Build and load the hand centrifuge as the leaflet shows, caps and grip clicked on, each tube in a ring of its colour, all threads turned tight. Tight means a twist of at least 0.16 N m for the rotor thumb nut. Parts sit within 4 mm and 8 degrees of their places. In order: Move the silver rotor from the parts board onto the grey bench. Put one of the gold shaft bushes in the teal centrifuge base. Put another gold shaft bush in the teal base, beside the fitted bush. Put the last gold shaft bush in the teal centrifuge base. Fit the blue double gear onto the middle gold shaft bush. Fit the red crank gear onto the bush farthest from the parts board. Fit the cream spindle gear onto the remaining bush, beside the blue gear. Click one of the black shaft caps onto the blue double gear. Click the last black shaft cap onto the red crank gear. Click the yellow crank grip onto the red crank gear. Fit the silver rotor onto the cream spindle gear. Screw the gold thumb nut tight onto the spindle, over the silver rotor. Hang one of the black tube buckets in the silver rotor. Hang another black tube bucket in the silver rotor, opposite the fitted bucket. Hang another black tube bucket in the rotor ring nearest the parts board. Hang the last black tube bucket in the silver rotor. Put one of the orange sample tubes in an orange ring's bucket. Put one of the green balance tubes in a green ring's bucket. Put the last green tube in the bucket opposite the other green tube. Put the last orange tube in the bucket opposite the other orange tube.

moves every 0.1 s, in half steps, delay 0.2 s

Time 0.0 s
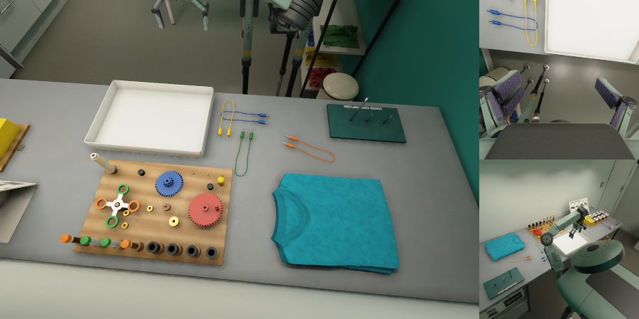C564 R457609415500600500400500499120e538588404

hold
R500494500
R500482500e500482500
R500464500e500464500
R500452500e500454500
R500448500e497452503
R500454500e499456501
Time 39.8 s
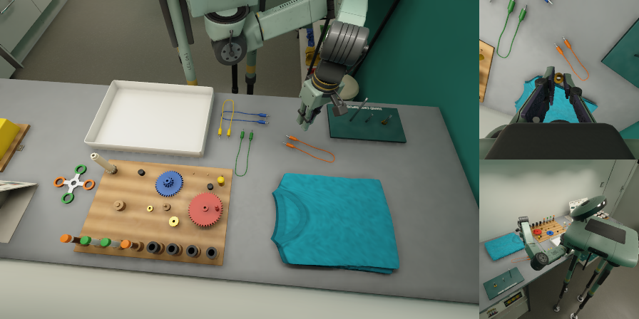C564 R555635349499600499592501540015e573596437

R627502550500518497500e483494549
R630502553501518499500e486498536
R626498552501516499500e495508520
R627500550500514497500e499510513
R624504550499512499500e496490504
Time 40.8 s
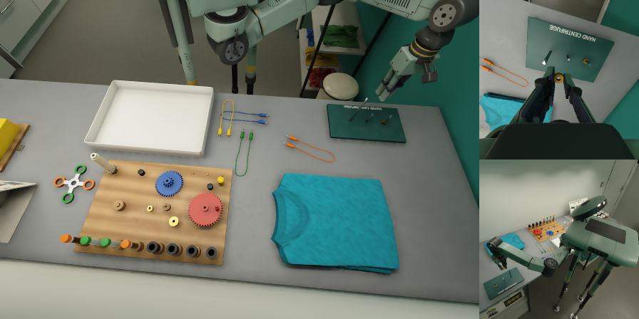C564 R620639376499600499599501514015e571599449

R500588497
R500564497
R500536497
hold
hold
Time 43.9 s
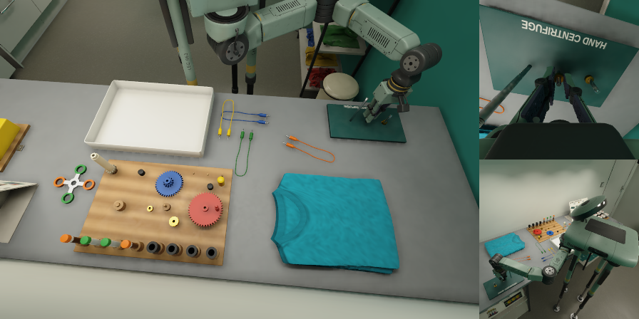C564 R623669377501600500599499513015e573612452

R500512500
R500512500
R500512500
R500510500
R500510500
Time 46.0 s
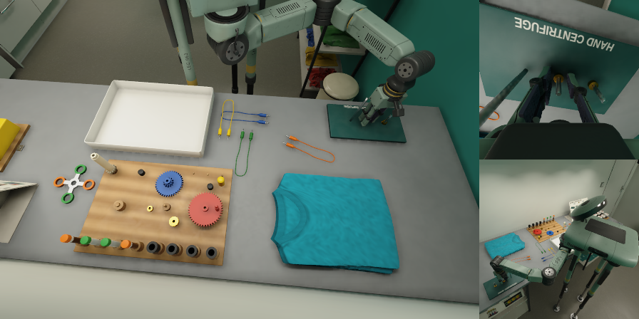C564 R623674377501600500599499513029e573615452

R500486500
R500458500
R500424500
R500394500
R500374500
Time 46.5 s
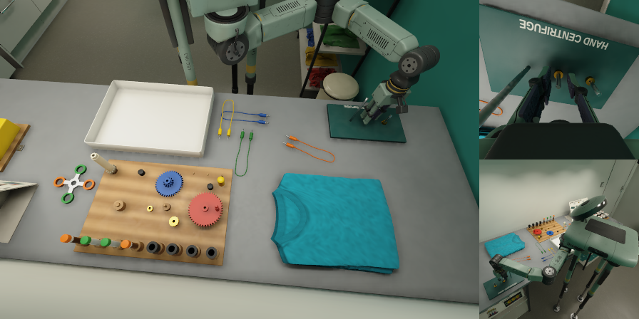C564 R623666377501600500599499513029e572611452

R500376500
R490398496
R471430487
R444462476
R412486461
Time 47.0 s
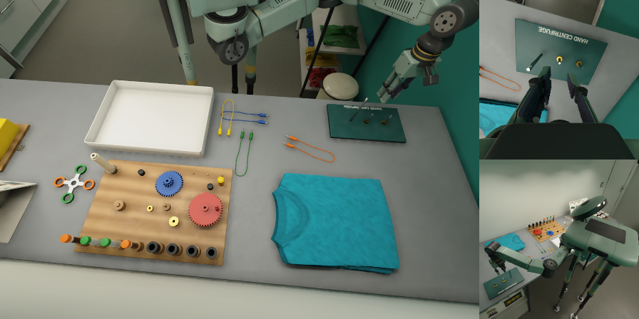C564 R620637376501600500599499513029e570596449

R385496448
R374500446
R370500444
R370502444500498503500
R373502444
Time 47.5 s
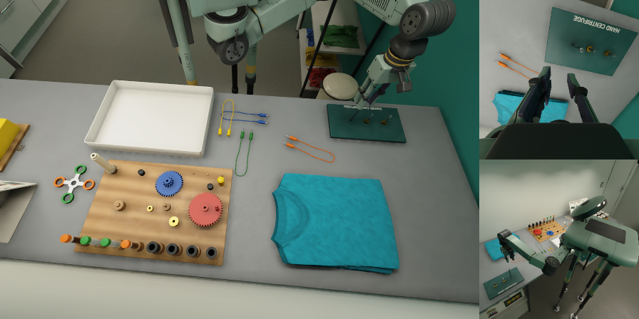C564 R587635361502600500599498513029e568592449

R371500443
R373500444e514496445
R371500443e522508434
R374500443e514494424
R368500443e514498407
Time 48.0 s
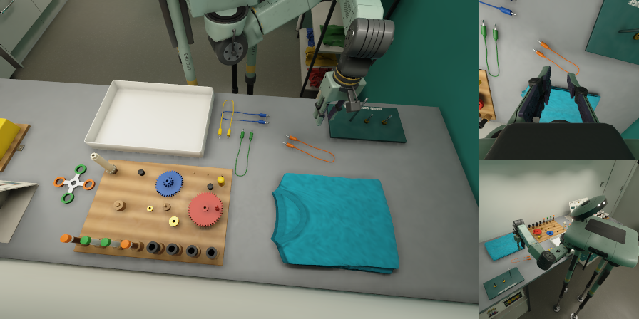C564 R556635348501600500599499514029e571588436

R370500444499498501500e509500398
R374502443e501498391
R371502443e494502379
R371500443500500503500e483504372
R371500443e472508367
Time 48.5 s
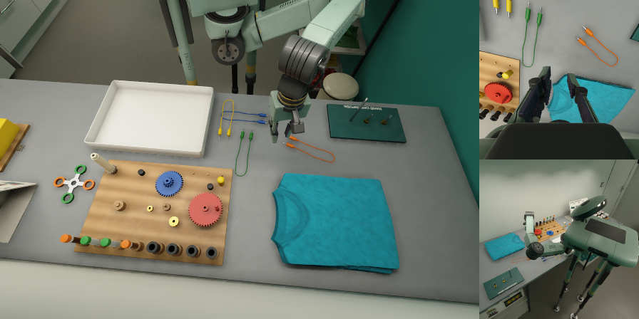C564 R518636332501600500599499515029e571586407

R371500443e458500370
R371500443499498501500e446510368
R373500444e436508377
R371502443e421494388
R371500443e414508390
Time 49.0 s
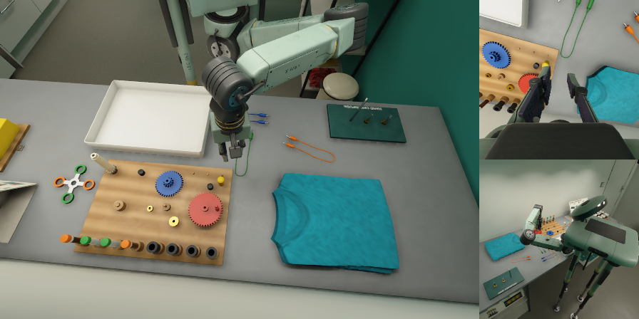C564 R484636317501600501599499516029e558587372

R373498444e405518396
R374502443e398510410
R375500441e391498426
R370500442497498503500e382500434
R380502445
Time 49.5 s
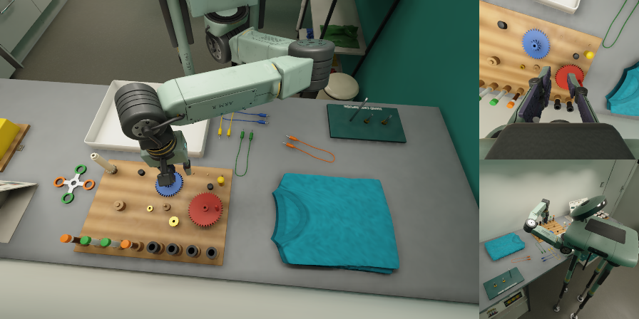C564 R452635304500600501599499516029e531588346

R391508450
R417522460497500500500
R455548475
R485580487
R500606494
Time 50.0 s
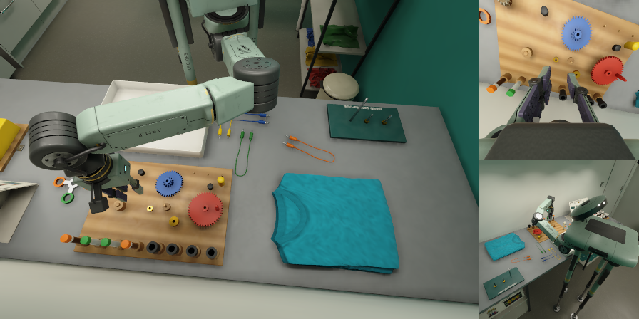C564 R427641293500600500599499517029e506591335

R501612499
R501590499
R501558499
R500524500
hold
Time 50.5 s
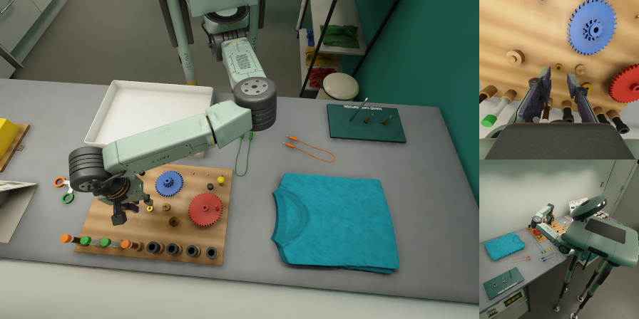C564 R427664292500600500599500517029e508602332

hold
hold
hold
R500526500
R500552500
R499554501503500500500
